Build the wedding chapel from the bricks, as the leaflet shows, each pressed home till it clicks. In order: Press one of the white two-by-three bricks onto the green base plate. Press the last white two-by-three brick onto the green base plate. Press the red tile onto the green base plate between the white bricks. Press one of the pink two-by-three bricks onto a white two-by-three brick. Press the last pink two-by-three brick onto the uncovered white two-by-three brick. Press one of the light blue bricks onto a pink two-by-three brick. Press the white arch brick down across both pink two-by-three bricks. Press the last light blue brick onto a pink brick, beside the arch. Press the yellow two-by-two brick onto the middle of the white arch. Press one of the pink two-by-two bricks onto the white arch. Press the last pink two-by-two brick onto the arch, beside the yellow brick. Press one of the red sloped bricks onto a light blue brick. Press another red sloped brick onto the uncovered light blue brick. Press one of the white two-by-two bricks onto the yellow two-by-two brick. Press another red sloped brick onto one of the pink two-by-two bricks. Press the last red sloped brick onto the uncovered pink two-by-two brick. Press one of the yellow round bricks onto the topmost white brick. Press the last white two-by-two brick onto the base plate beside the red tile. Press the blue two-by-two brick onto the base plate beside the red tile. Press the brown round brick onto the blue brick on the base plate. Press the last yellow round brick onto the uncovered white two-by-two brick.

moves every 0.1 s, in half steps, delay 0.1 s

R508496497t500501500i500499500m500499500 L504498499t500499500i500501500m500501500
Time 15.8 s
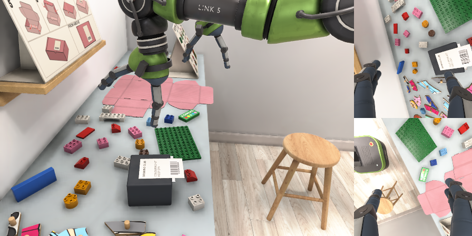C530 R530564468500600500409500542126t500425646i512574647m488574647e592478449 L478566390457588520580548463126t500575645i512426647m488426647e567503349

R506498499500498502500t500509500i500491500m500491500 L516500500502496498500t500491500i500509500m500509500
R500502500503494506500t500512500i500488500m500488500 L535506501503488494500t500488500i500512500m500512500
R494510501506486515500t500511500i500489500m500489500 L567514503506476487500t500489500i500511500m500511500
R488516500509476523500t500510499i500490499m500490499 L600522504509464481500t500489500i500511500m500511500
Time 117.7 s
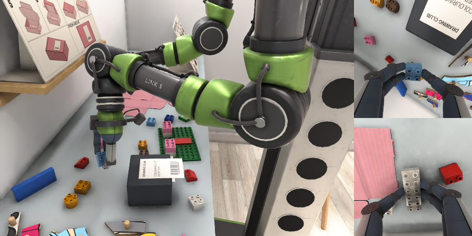C530 R446623475495600501496501400027t500477645i512521646m488521646e530541458 L464599384479596516527521406028t500523645i512478646m488479647e541542341

L583494565481590492500
L587496564479590490500
L591498560479590490500t500495499i500504499m500504499
L592500554477590490500t500494499m500505499
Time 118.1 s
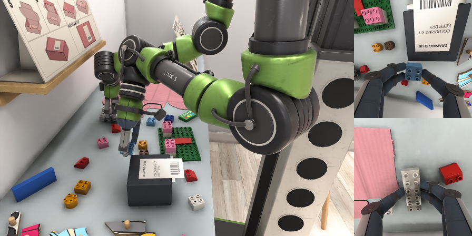C530 R446623475495600501496501400027t500477645i512521646m488521646e530541458 L478598394490599512479509403028t500524645i512478646m488479647e538541336

L592502550477590490500
L582502551479590490500m500505498
L573502557485590493500t500495499
L561504564490590495500t500496499m500504499
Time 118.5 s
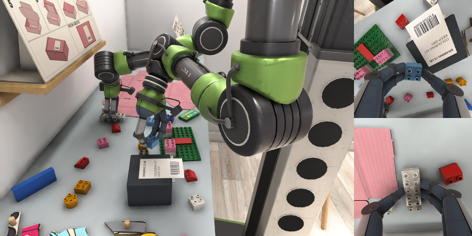C530 R446623475495600501496501400027t500477645i512521646m488521646e530541458 L491599403499600502434501425028t500523645i512478646m488479646e534542334

L552506569496592498500t500497499i500503499m500503499
L546508572500590500500
L540506570500584500500t500494499i500505499m500505499
L533504559502570500500t500484494i500511496m500512496
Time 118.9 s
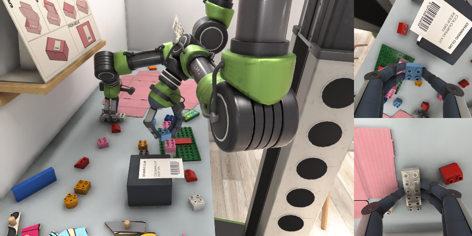C530 R446623475495600501496501400027t500477645i512521646m488521646e530541458 L499600414500600500406500465028t500524645i512479646m488479646e530542335

L526504544502552500500t500475489i500519493m500520493
L516510525502532500500t500472487i500522491m500523491
L509516513
L504518502i500523491
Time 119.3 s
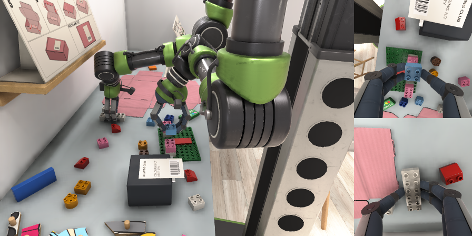C530 R446623475495600501496501400027t500477645i512521646m488521646e530541458 L502602420500600500401500488025t500521644i512479646m488479646e529542336

L502516500
L502512498
hold
L502504500
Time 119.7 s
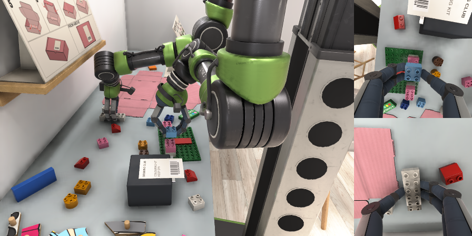C530 R446623475495600501496501400027t500477645i512521646m488521646e530541458 L502604420500600500401500489025t500521644i512479646m488479646e529542336

hold
hold
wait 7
L500512498498500496500
L500524498499502494500
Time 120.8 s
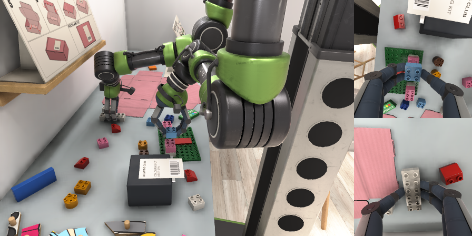C530 R446623475495600501496501400027t500477645i512521646m488521646e530541458 L502604420500600500401500489025t500521644i512479646m488479646e529542336

L500534498
L500534498
L500528500500500498500
L502524500
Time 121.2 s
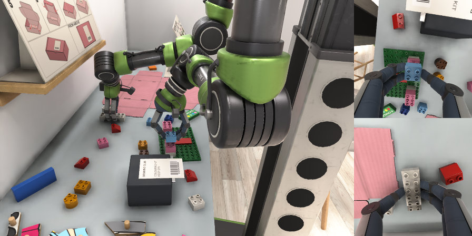C530 R446623475495600501496501400027t500477645i512521646m488521646e530541458 L502609420503600500401503489025t500521644i512479646m488479646e529542337

L502520500
L502520500
L502522500t500475489m500524490
L502524498
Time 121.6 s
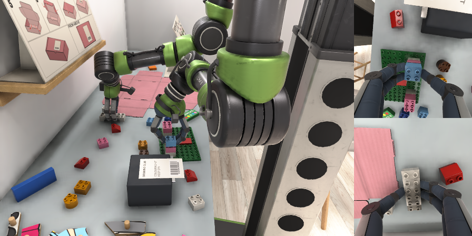C530 R446623475495600501496501400027t500477645i512521646m488521646e530541458 L502613420503600500401503489025t500521644i512479646m488479646e529542338

L502528498
R500500500 L500528498t500473488i500522492m500522492
L500524498
L500514498
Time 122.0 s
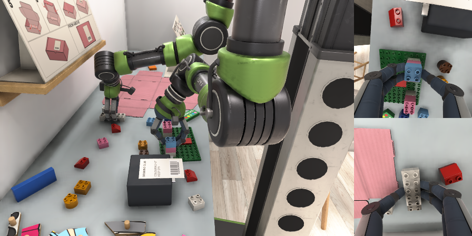C530 R446623474494600501496501400027t500477645i512521646m488521646e530541458 L502614420503600500401503489025t500521644i512479645m488479645e529542338

L502506498
L502500498
hold
hold
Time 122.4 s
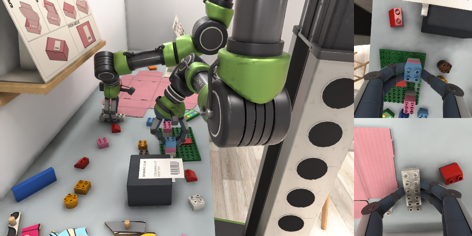C530 R446624475495600501496501400027t500477645i512521646m488521646e530541458 L502613420504600500401504489025t500521644i512479646m488479646e529542338

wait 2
Lt500486495i500512497m500512497
Lt500499500i500501500m500501500
Lt500501500i500499500m500499500
Lt500502500i500497500m500497500
Lt500503500i500497500m500496500
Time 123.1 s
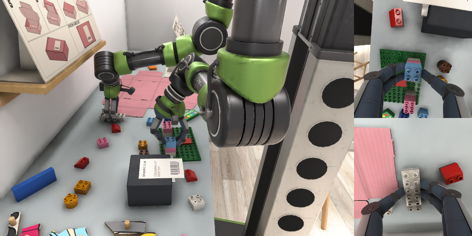C530 R446624475495600501496501400027t500477645i512521646m488521646e530541458 L502613420504600500401504489029t500523644i512477646m488477646e529542338

Lt500503500i500496500
Lt500503500
Lt500503500m500497500
Lt500503501i500498500
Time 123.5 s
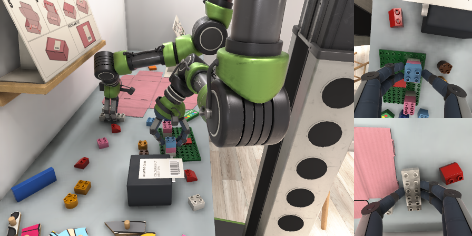C530 R446623475495600501496501400027t500477645i512521646m488521646e530541458 L502614420503600500401503489037t500527644i512473646m488473646e529542338

Lt500503501
R502488500500500504500 L500488500t500503501i500498500m500498500
R502472500499500508500 L502470500500500502500
R513450493501492512500 L491450493502500504500
R528430482503480514500 L474434480501502506500t500501500
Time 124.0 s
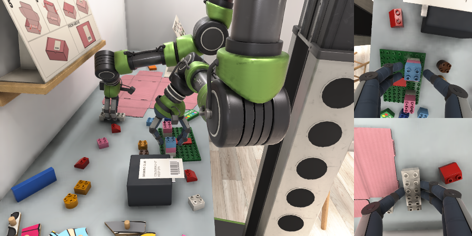C530 R445621475492600501496500400027t500477645i512521646m488521646e533542458 L502611420503600500401503489042t500530645i512471646m488471646e529542337

R551426466507458511500 L443436459501506506500
R575440450508438505500 L415452436500510504500i500499500
R592458438510422497500 L392472422500512502500
R598472432511414493500 L379484415500514502500
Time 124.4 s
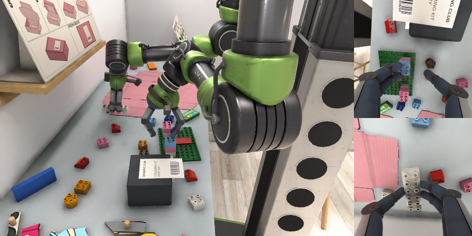C530 R453611469487599501519504402027t500477645i512521646m488521646e552543459 L492602413501600500400501493043t500531645i512470646m488470646e534541331

R600476431509410493500 L375490413500514502500
R600478431507408493500 L375494413500516504500
R602478431507408493500 L375502413500516504500
R602480433507408491500 L375512415500518504500
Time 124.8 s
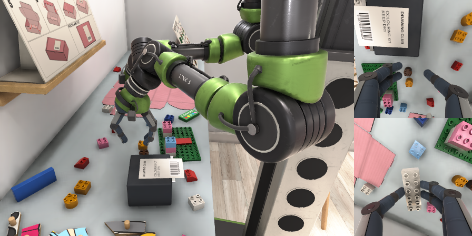C530 R469607458491600501564506424027t500477645i512521646m488521646e571540464 L472601400501600500400501501043t500531645i512470646m488470646e543540332

R602480431505410490500 L377524417500520502500
R600480431503410490500i500494499m500493498 L380532421500522502500
R598480432501412492500 L396532433500520502500
R594480434501414492500 L416526446500516504500
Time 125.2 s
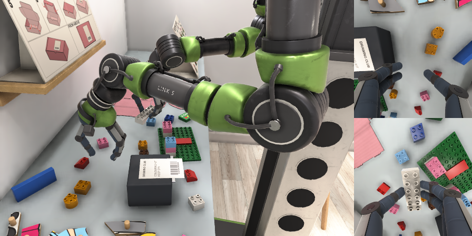C530 R486604447496600501593504464027t500477645i512521646m488521646e585535473 L453604387501600501401501512043t500531645i512470646m488470646e543541342

R583482443499424494500t500514495i500488496m500487496 L443522463
R568486454499440494500t500524490i500480492m500480492 L470522479500506502500
R547496468498458496500t500527488i500478491m500477491 L487522491
R528508480 L498520498
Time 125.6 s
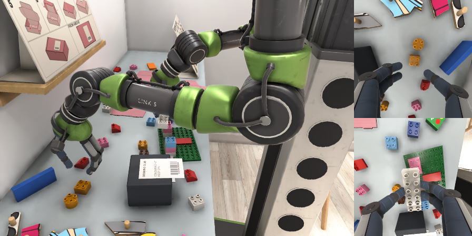C530 R498601438499600501600501504026t500478644i512520646m488520646e590531483 L444608381500600500402500518043t500531645i512470646m488470646e540542345

R513516491 L500514498
R504518496 L500510500
R502514498
hold
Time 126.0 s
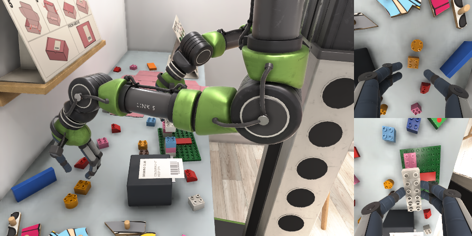C530 R501603437500600500599500511025t500478644i512520646m488520646e590530484 L444611381500600500402500518043t500531645i512470646m488470646e540542345

R502504500
hold
R500502500
hold
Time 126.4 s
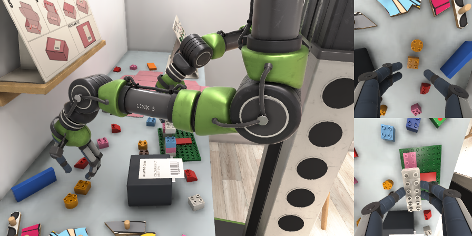C530 R501604437500600500599500511025t500478644i512520646m488520646e590530484 L444611381500600500402500518043t500531645i512470646m488470646e540542345

hold
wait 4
R500504502496500496500
R500510504495500493500
R498520504493500491500
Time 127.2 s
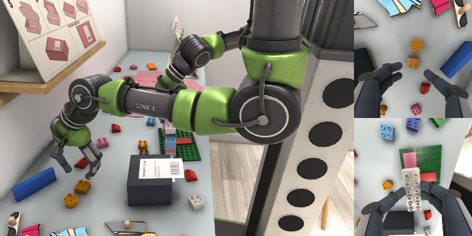C530 R501605437501600499599499511025t500478644i512520646m488520646e590531482 L444611381500600500402500518043t500531645i512470646m488470646e540542345

R498528502
R498530500496500496500
R500530498
R500526498498500500500
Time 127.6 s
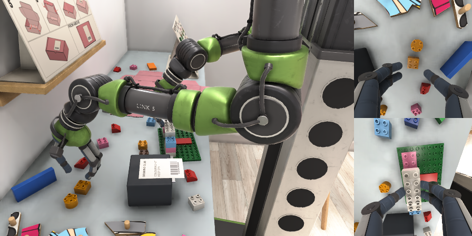C530 R500609437504600496599496511025t500478644i512520646m488520646e590532478 L444611381500600500402500518043t500531645i512470646m488470646e540542345

R502524498
R502524498
R502524498
R502528500
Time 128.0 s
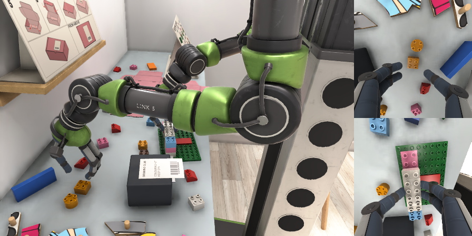C530 R500613437504600496599496511025t500478644i512520646m488520646e589532478 L444611381500600500402500518043t500531645i512470646m488470646e540542345

R502530500
R502522500
R502514500
R504504500
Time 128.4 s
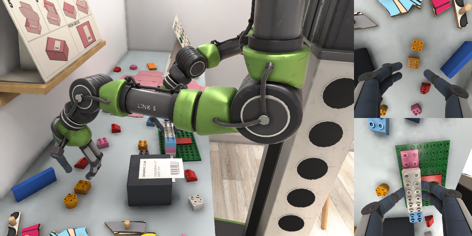C530 R500613437504600495599497511025t500479643i512521646m488521646e589532478 L444611381500600500402500518043t500531645i512470646m488470646e540542345

R504498500
R504498500
hold
hold
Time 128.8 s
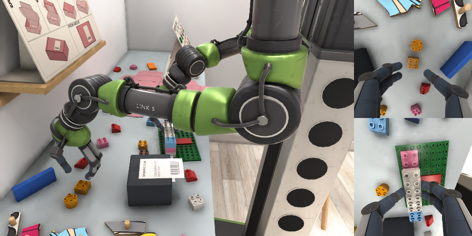C530 R500613437504600496599496511025t500479643i512521646m488521646e589532478 L444611381500600500402500518043t500531645i512470646m488470646e540542345

hold
Rt500513496i500488497m500488497 L502518500
Rt500499500i500499500m500499500 L502536500
Rt500499500i500501500m500501500 L502552500
Rt500498500i500503500m500503500 L502556500
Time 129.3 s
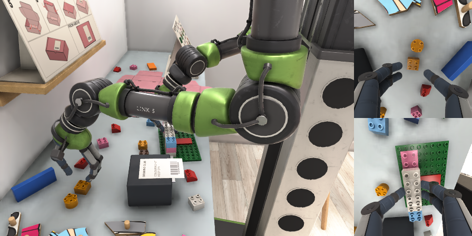C530 R500613437504600496599496511028t500477644i512522646m488522646e589532478 L444614381500600500402500518043t500531645i512470646m488470646e539542345

Rt500497500i500504500m500504500 L502554500
L502548500t500496500i500504500m500504500
L502534500t500495500m500505500
Ri500503500m500503500 Li500504500
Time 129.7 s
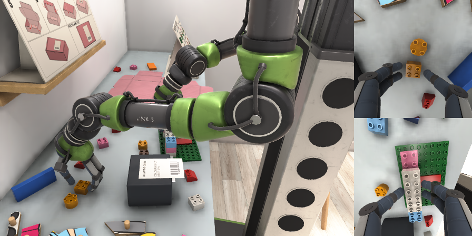C530 R500613437504600496599496511035t500474644i512526646m488526646e589532478 L444623381500600500402500518038t500528645i512472646m488473646e537542346

Rt500498501i500503500m500503500 Lt500495500i500504500m500505500
Rt500497501 Li500504500m500504500
Li500504500
Rt500498501 Lt500495498m500504499
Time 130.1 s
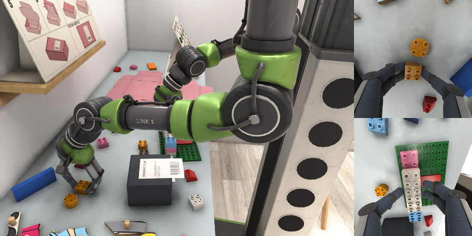C530 R500613437504600496599496511040t500471645i512528647m488528647e589532478 L444624381500600500402500518030t500524645i512476646m488477646e537542346

Lt500489496i500507498m500508497
R500496500t500498501i500501500m500501500 Lt500486495i500510497m500511497
R500478500502500502500 Lt500488496i500509497m500510497
R500460502506504505500t500499500i500501500m500501500 Lt500489497
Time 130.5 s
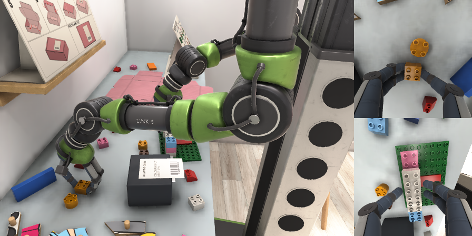C530 R500612437504600496599497511042t500469646i512529647m488529647e590532478 L444624381500600500402500518027t500521644i512477646m488478646e537542346

R495444512507522507500i500501500m500501500 Lt500490497
R488444525507546507500
R479458538506568505500
R472476546504582502500
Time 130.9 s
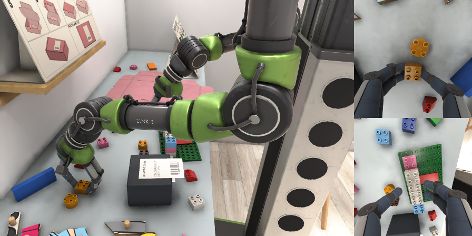C530 R499604440501600499600499492044t500469645i512530647m488530647e590531481 L444624381500600500402500518027t500522644i512478646m488478646e537542346

R469490552502588500500 Lt500491498i500508498m500509498
R469498554502590500500
R469500554502592500500
R469502554502592500500 Li500507498m500508498
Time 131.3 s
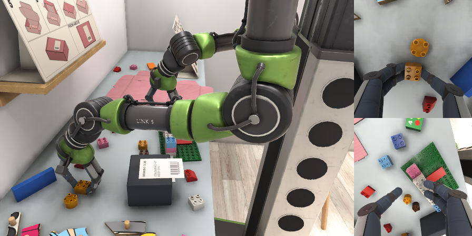C530 R494603448500600499584499446044t500469645i512530647m488530647e586534475 L444624381500600500402500518027t500522645i512478646m488478646e537542346

R469506555502592500500 Lt500492498
R471508556502592500500 Li500506499m500507498
R471510556502590500500 Lt500493498i500505499m500506498
R471512556502590500500
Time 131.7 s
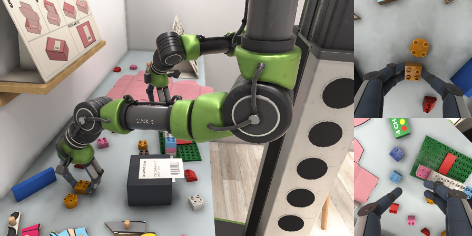C530 R489604457500600499546500411044t500469645i512530647m488530647e579538467 L444624381500600500402500518027t500522645i512478646m488478646e537542346

R473514554502588500500 Lt500494498
R476516550502582500500 Li500505499m500505499
R480512542502568500500
R485510533500552500500
